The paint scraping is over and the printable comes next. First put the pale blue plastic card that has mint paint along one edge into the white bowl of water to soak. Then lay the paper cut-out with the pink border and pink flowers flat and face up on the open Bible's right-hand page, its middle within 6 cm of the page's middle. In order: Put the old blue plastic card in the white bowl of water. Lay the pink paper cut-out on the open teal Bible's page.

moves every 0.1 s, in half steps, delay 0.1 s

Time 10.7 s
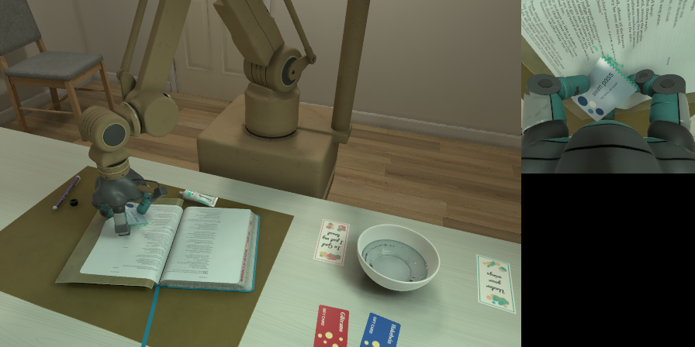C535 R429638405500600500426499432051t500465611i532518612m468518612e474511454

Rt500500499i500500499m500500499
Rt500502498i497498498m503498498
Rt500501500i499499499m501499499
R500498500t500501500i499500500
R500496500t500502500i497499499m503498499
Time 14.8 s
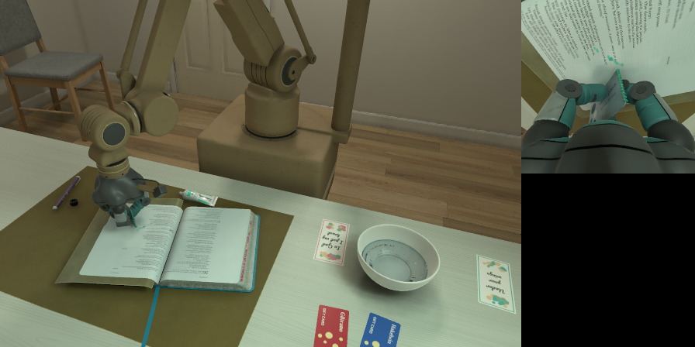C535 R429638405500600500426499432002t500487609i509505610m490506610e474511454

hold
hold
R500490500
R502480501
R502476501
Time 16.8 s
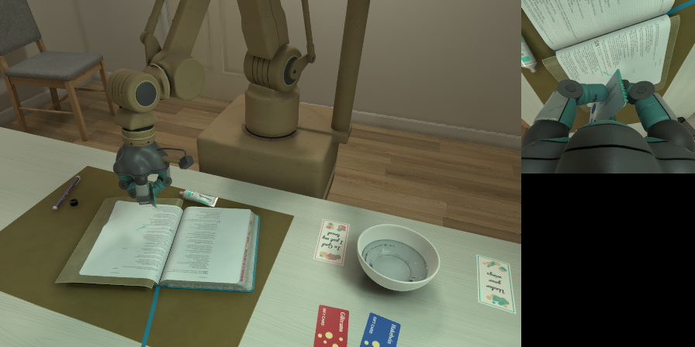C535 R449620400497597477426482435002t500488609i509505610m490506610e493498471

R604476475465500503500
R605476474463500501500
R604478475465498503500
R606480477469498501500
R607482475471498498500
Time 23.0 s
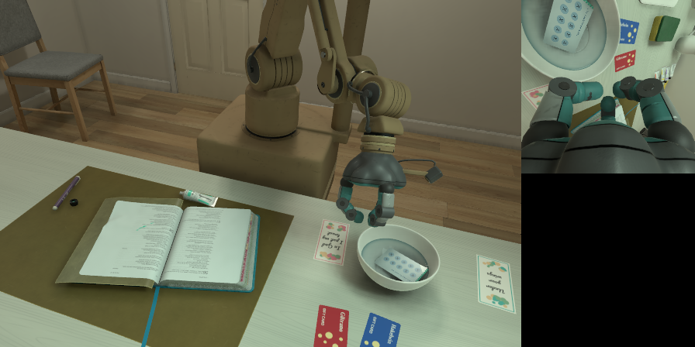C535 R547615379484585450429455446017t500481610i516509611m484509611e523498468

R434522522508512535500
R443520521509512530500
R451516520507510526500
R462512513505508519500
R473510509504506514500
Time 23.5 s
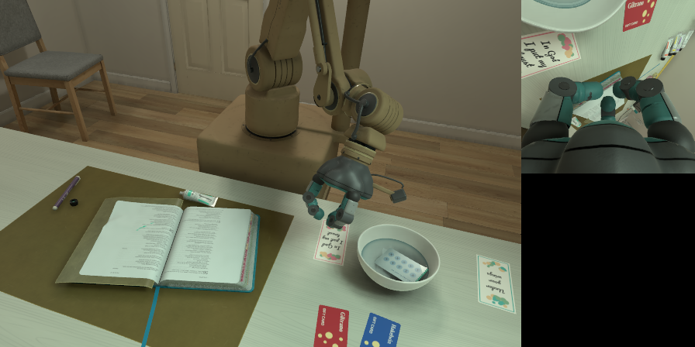C535 R532620385458580458438441449017t500481610i516509611m484509611e527501461

R485506506503504510500
R495502503
hold
hold
Rt500497502i502501502m498501502
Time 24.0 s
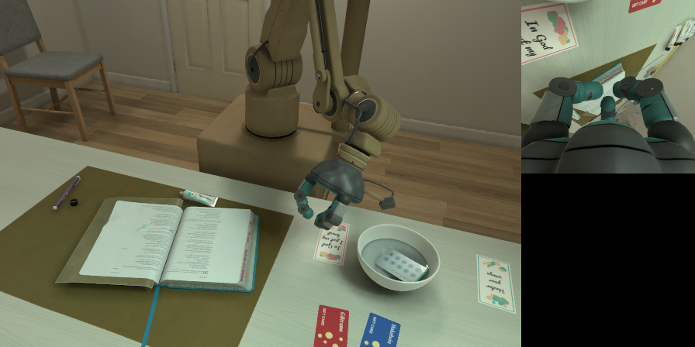C535 R529621385453578460440438449017t500481610i516509611m484509611e528502460

R500500500t500484511i514508510m487508510
Rt500462515i534519514m467519514
Rt500451509i544525508m457525508
Rt500456500i540523500m460523500
Ri528516495m472516495
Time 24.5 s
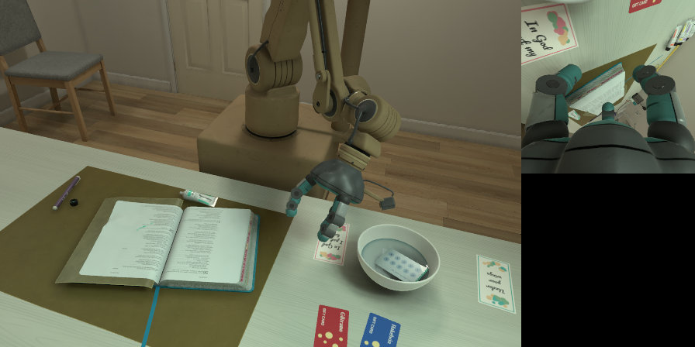C535 R529621385453579460440438449106t500435624i554531625m446531625e528502460

Rt500485496m484509495
hold
hold
R500518500
R501534498501498498500
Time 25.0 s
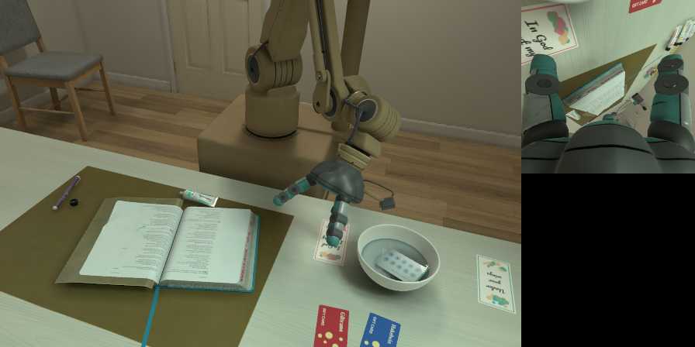C535 R529623386453579460440438449133t500420620i569540620m431540620e528502458

R502542497
R501538498
R503530500
R503520500
R505510504
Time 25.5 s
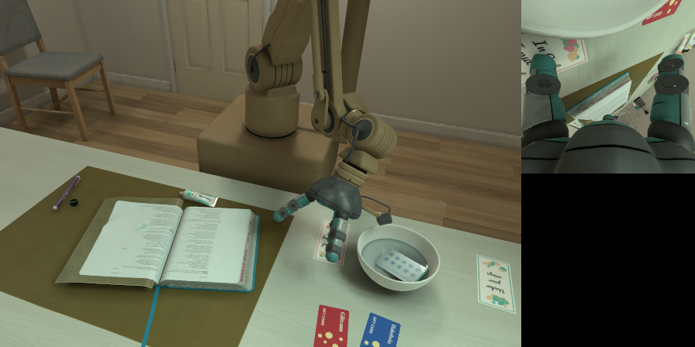C535 R530631385454579460440439448133t500420620i569540620m431540620e533508450

R509504505499502502500
R517502508498502503500
R527502514496504505500t500497498
R538500520496504505500t500496498
R550500524495506506500t500494497
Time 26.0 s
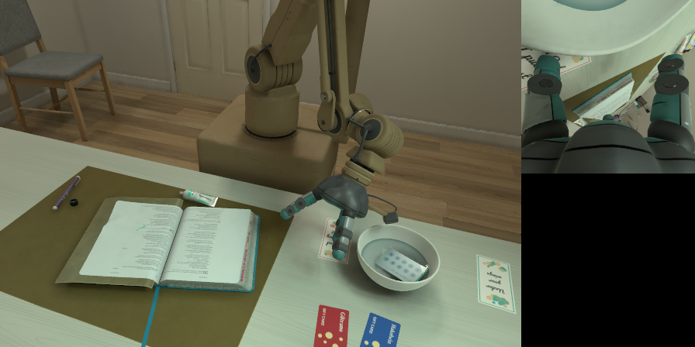C535 R535631388452578461440438450133t500423621i569540620m431540620e536508451

R558500526495506506500t500494497
R566500527495508506500t500493497
R570500528495508506500
R574500526494508508500t500493496
R575500524494508508500
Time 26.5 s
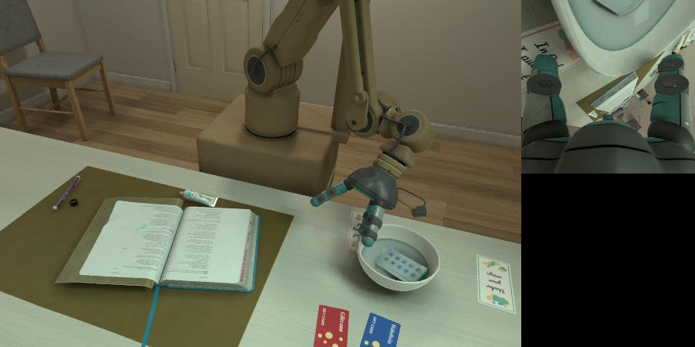C535 R552630396445574461440433457133t500422621i569540620m431540620e546511455

R575500521494508508500t500493496
R570500518495508506500t500493496
R567500515495506506500t500492496
R560502512495506506500
R552502511495506506500
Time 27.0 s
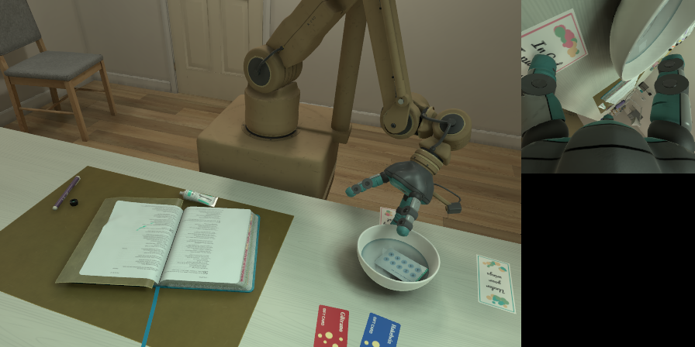C535 R570629400439570462441428463133t500420619i569540620m431540620e556515457

R543502506496504505500
R533502503498504503500
R523504503
R514504501498502503500
R508504499
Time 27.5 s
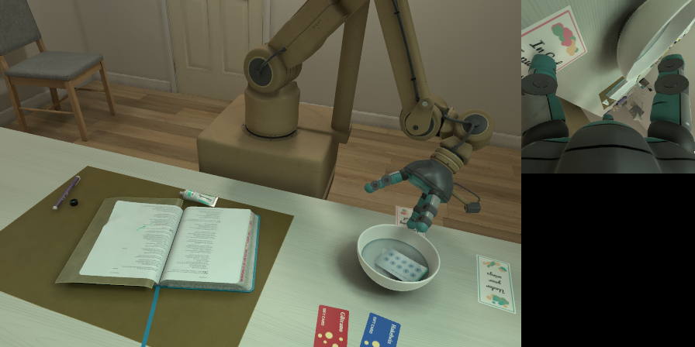C535 R578629402437568463442427465133t500420619i569540620m431540620e560517458

R504504498
hold
hold
R500496500t500502500i498499500m503498500
R503490500t500507500i495497500m506497500
R513490506498498499500t500512501i492495499m508495499
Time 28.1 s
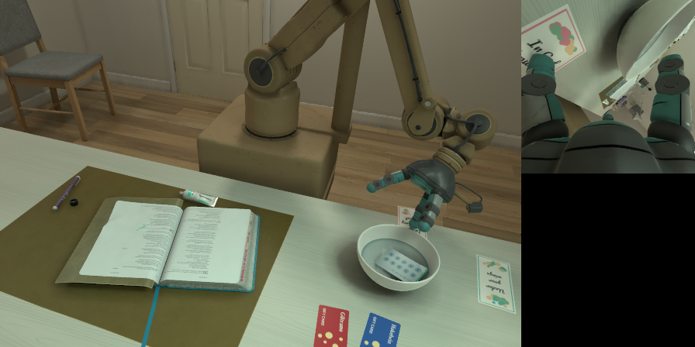C535 R578628402436568463442426465133t500422619i566538621m434538620e560517459

R524496512500494497500t500513500i492495499m508495499
R536502516502492497500t500511500i492496499m509495499
R542506518504492495500t500511500i492495499m509495500
R545506521504492495500t500511500i491495500m510494500
R544508522504492495500t500512500i490494500m510494500
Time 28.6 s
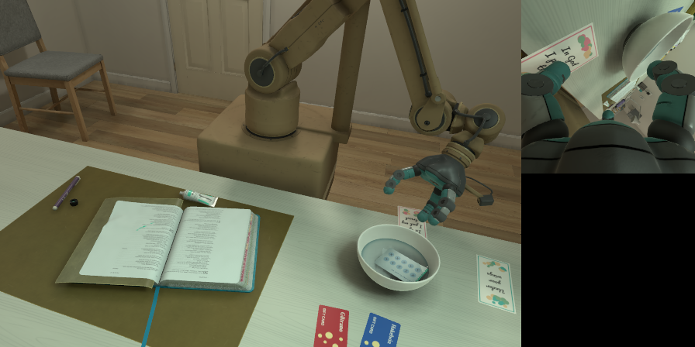C535 R588629406441571460442429460102t500440620i554531620m447531620e563517462

R542510521504492495500t500511500i490494500m510494500
R541514520502492494500t500511500i490494500m510494500
R532522518501492496500t500511500i490494500m510494500
R520528516501492498500t500512500i490494500m510494500
R512532514t500512500i489494500m511494500
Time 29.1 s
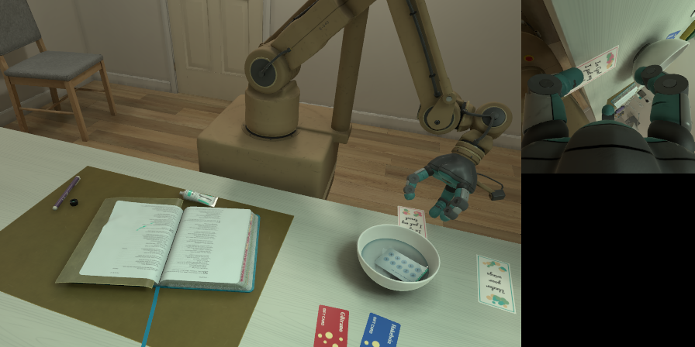C535 R597634411447573457443432455069t500457620i540523620m461523620e568521464

R507534513500496500500t500512500i489494500m511494500
R506534512500494500500t500506500i490494500m505497500
R504532511t500504500i495497500m505497500
R500528513500496500500t500503499i497499499m503498499
R494524513500494500500t500506498i495497497m507496497
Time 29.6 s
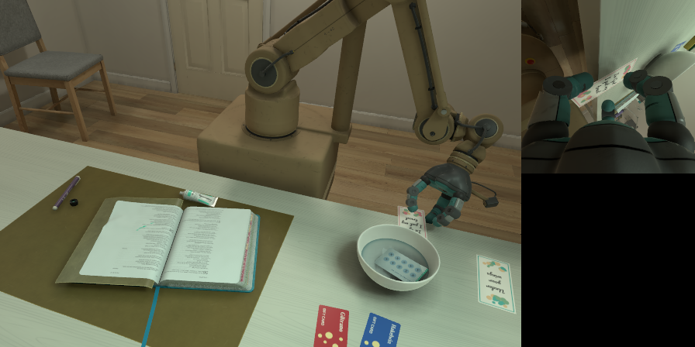C535 R599643414448573455445432452046t500467620i529517620m470517620e573526464

R487514513500494500500t500501500i498499500m502499500
R483506512500496500500
R483502509500496500500
R483500509499496502500
R483498509499496502500
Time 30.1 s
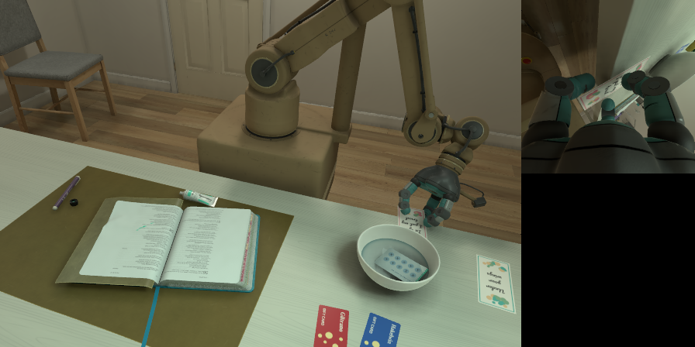C535 R595645417450572452448431450043t500469620i528516620m472516620e574526465

R484498508
R489498504500498500500
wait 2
R500500500
Rt500502500i498499500m502499500
R500498500t500505500i495497500m505497500
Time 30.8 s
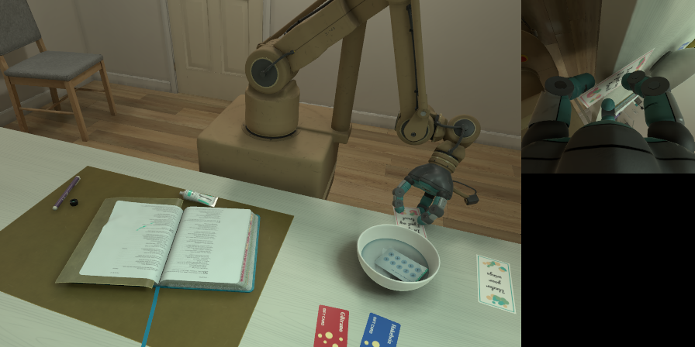C535 R592645418451572451449431449042t500469620i527516620m472516620e573525465

R500496500t500506500
R501490498t500506500i495497500m505497500
R501486496t500506500i494497500m505497500
R501484493t500506499i494497499m505497499
R501482493t500506499i493496502m506496501
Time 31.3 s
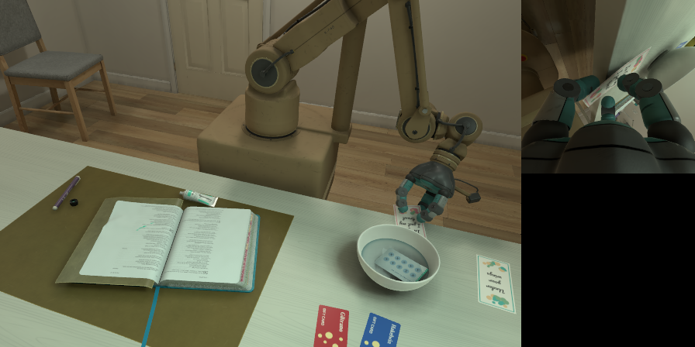C535 R593642417451572451449431449026t500478620i520512620m479512620e572524466

R500480490t500505500i493496502m506496503
R499480489t500505500i493496500m506496501
R500480487t500505500m507496499
R500480487t500505500i495497498m507496497
R498480486t500505500
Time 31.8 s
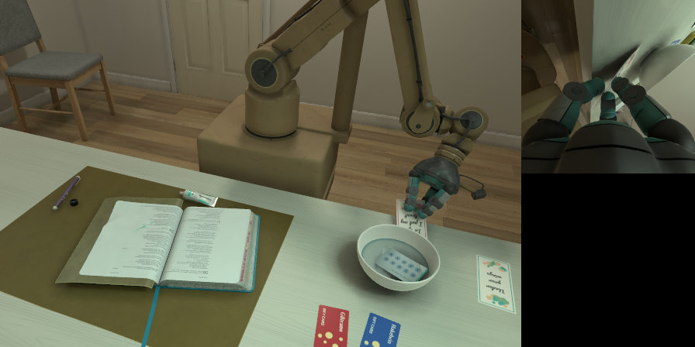C535 R593637414451572451449431449010t500485620i513508622m487508622e568520466

R497480485t500505500
R497482485t500505499
R498486486t500505498
R499488489
R499488489t500504498i503502502
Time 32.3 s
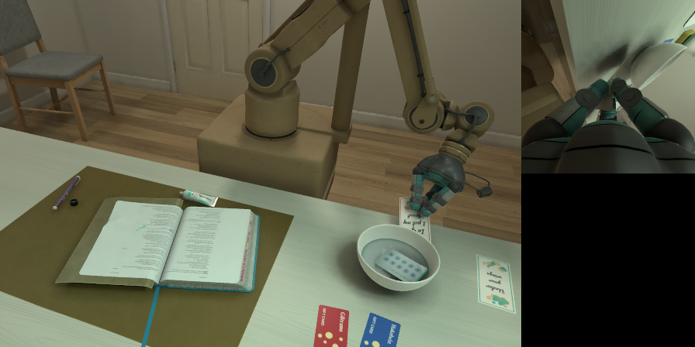C535 R592633410451572451449431449004t500490620i512507621m488507621e565518465

R497488490t500504498m497502502
R499490492
R499494494t500502499i499500500m499500500
R498496496m501499499
R498496496
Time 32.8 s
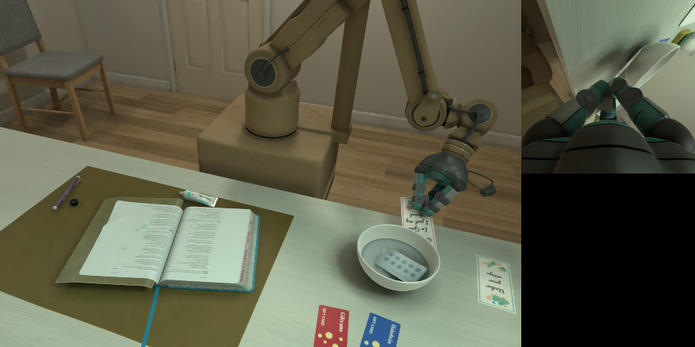C535 R592631408451572451449431449005t500491619i513507622m488507621e563517465

R500496497t500502499i499499499
hold
hold
hold
R521498493501498498500
R542496485504496495500
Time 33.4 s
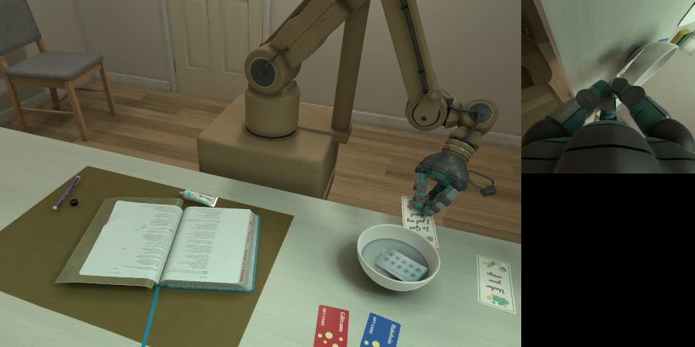C535 R592630408451572451449431449004t500491619i513507621m488507621e563517465

R551482477504494495500
R548466469502494497500
R534444461501494498500
R513428454500494500500
R473430450499494502500
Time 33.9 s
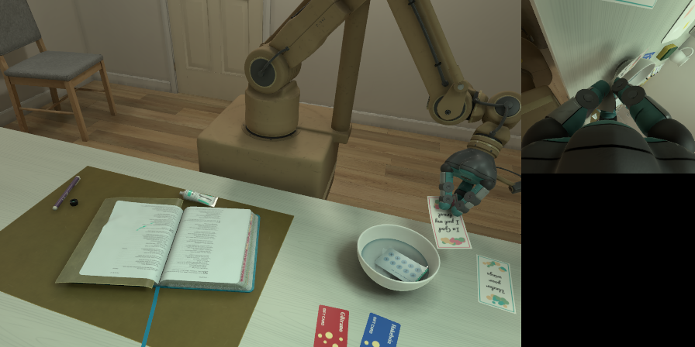C535 R604621400455575451450434445004t500491619i513507621m488507621e560514465

R437444447496494502500
R411464452496494502500
R397478456496494502500
R392490460496494502500
R393498461498494503500
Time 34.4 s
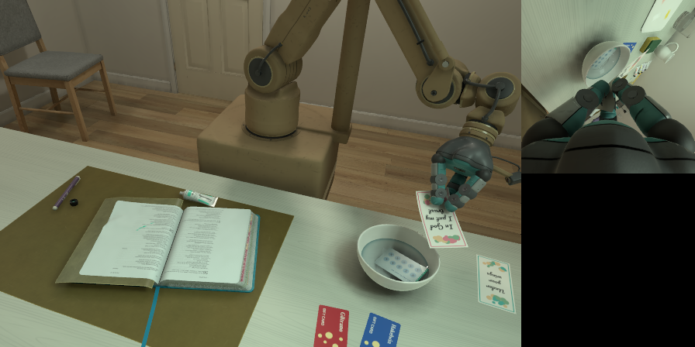C535 R584610386457573447453432444004t500491619i513507621m488507621e545505465

R393500461498494503500
R394500459496494502500
R393500461496494502500
R393500464498494503500
R392500465498494503500
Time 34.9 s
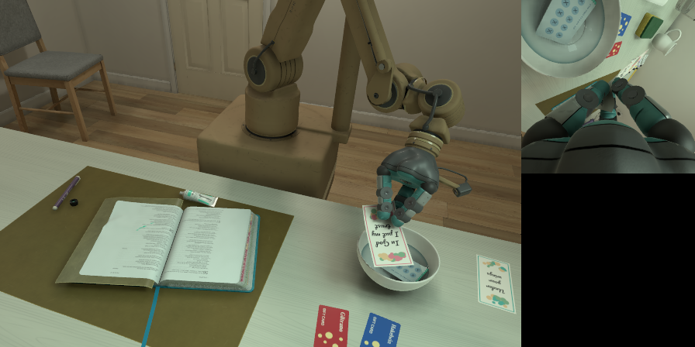C535 R556610376459571443458430443004t500491619i513507621m488507621e533502463

R391500467496494502500
R390502474
R390504481499498502500
R386506489
R386508496500498500500
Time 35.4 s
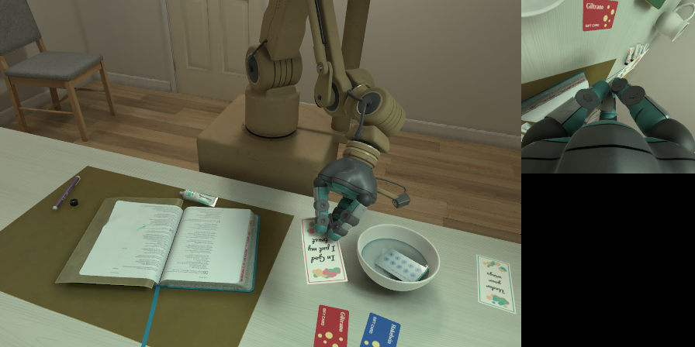C535 R526611368460569440461428443004t500491619i513507621m488507621e522500462

R387508504501500498500
R387506510
R388506518503502500500
R390506525504504498500
R391506534504504498500
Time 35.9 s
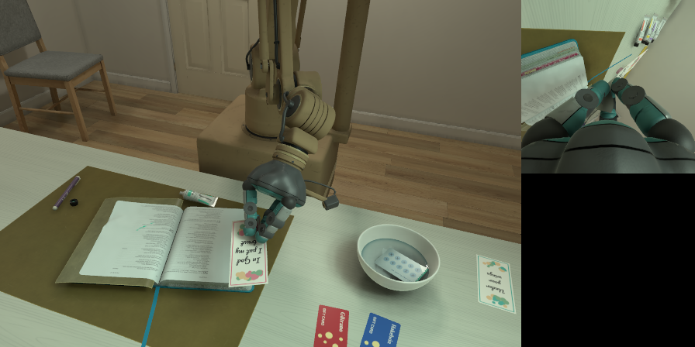C535 R496613371461571441460430441004t500491619i513507621m488507621e511498463

R393508538504506498500
R395508542505506497500
R397508546505506497500
R397506549505508497500
R397506549505508497500
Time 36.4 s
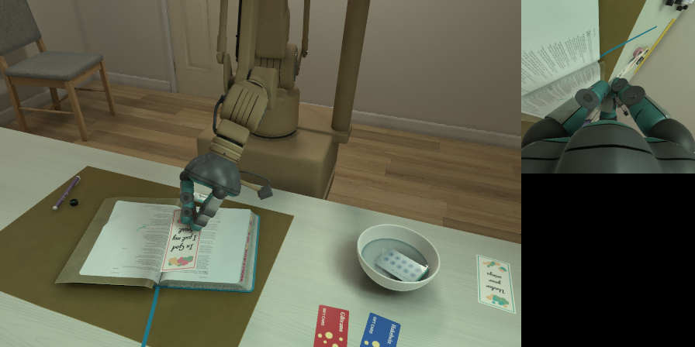C535 R467615381461575446455433441004t500491619i513507621m488507621e502497467

R399508547507506498500
R403510545508506496500
R419524538508506493500
R438538530508506493500
R461548517509504495500
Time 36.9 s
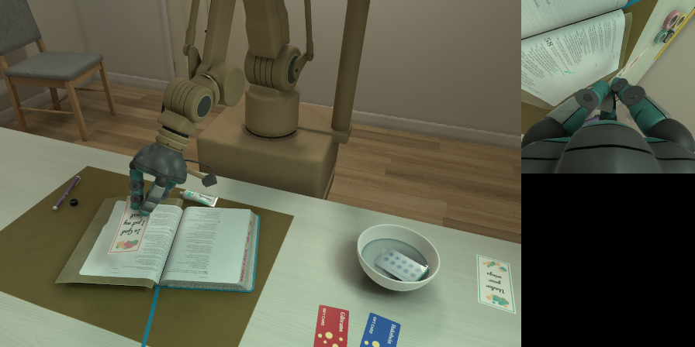C535 R443620393462580453449439439004t500491619i513507621m488507621e492499466

R481550508509502495500
R493544502507500495500
R499536502505500497500
R502520501
hold
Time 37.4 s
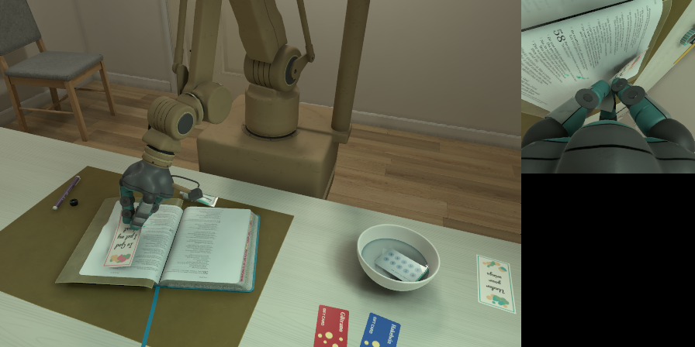C535 R439631395465584458446445436004t500491619i513507621m488507621e485505457

R500500500501500498500
hold
hold
R500500500
R500502500t500498501i501501501m499501501
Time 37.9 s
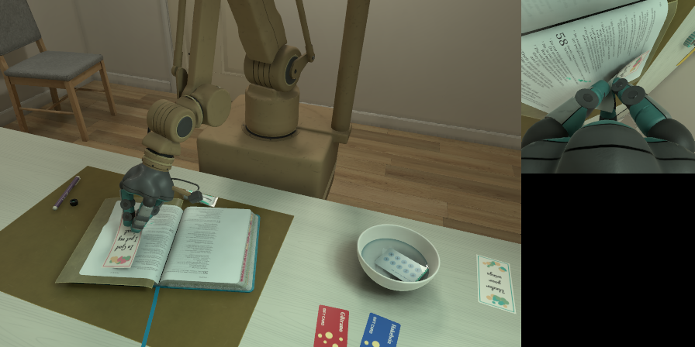C535 R439632395465584458446446436004t500491619i513507621m488507621e484505457

R500506500t500491501i505503500m494503500
R500506500501500498500t500486501i508505499m490506500
R500506500t500488499i509505499m492505498
Rt500491500i506504499
R500502500i504502499
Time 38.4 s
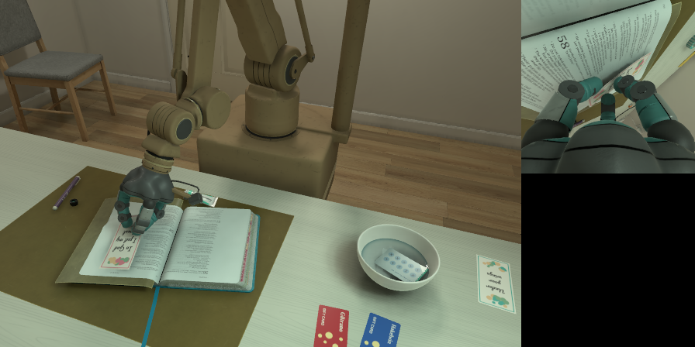C535 R439633395466585459445447436023t500478619i519511620m481511620e483506455

R503502502501500498500t500498500
R513502510504500498500
R522500517507500495500
R525498523508500493500
R525500523508500493500
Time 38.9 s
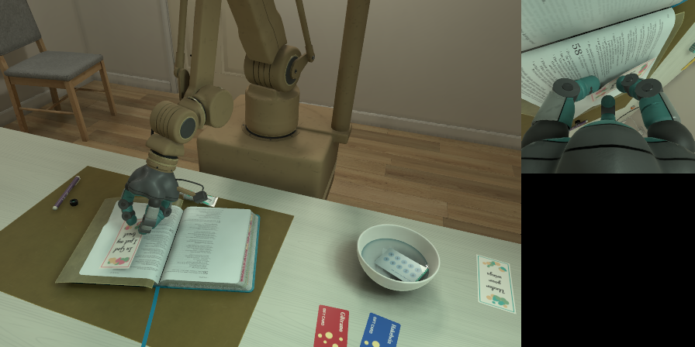C535 R442634398468587462444451434027t500476619i521512619m479512620e485505457

R525500523508500493500
R522500520507500495500
R514500514504500495500
hold
hold
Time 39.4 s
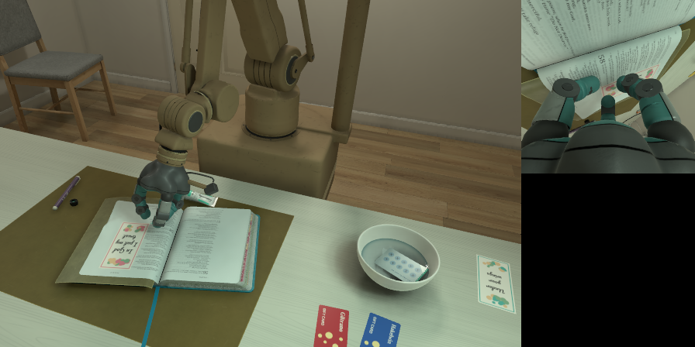C535 R447634402472590466442456432027t500476619i521512619m479512620e487503459

hold
R503476500495500506500t500496500i503502500m497502500
R504452501488500511500t500493500i506504500m493504500
R508428503483500515500t500490500i509505500m491505500
R509414505483500515500t500489500i510506500m489506500
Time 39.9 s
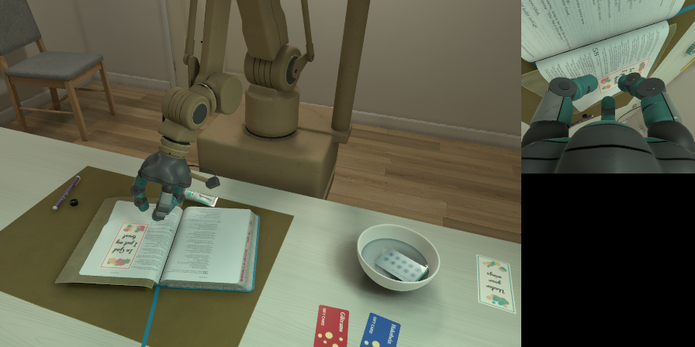C535 R448625402466585460445448435038t500470619i525515619m475515619e493499467

R513404506486500512500t500488500i511506500m489506500
R516404505491500508500t500488500i511507500m489506500
R513416503493500505500
R512428502495500503500
R509444502
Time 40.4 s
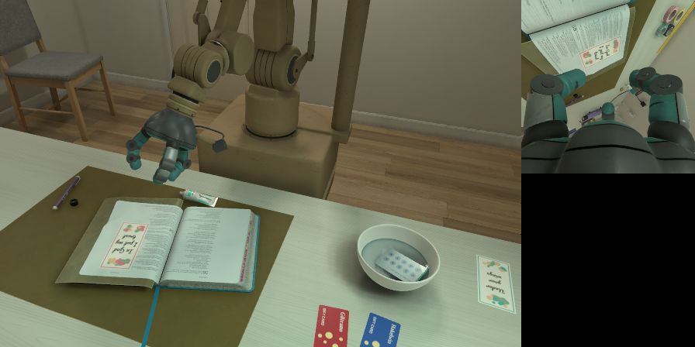C535 R451602403461580454448440439067t500455619i538522619m462522619e511493496

R506460502498500503500
R503478500
hold
hold
hold
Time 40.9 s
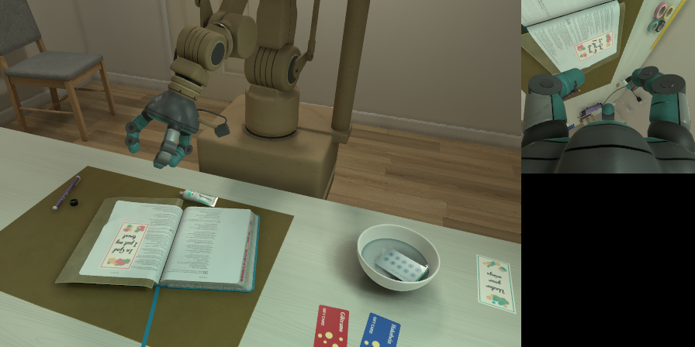C535 R452596403460579453449439440069t500455619i539523619m461522619e514494502

hold
hold
hold
hold
hold
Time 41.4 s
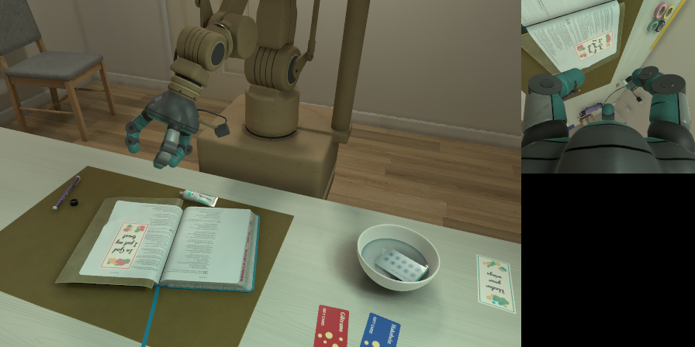C535 R452596403460579453449439440070t500455619i539523619m461522619e514494502

hold
hold
hold
hold
hold
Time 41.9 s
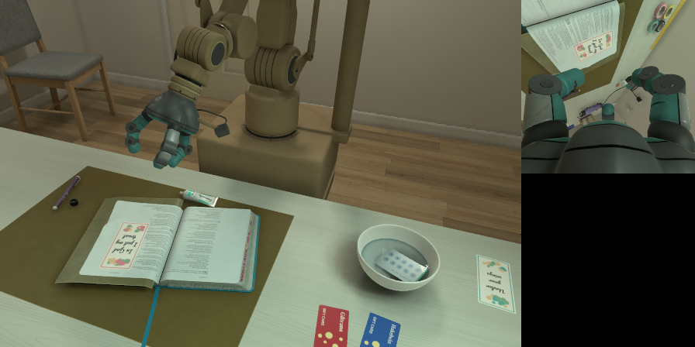C535 R452596403460579453449439440070t500455619i539523619m461522619e514494502

done
